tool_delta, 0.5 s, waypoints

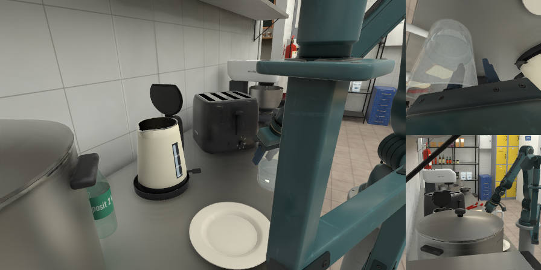R 178 311 591, -20 90 39, -89 0 -46, 42. Camera 412, -1 37 93, 100 2 0

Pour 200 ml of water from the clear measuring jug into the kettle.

R500501500500500500458
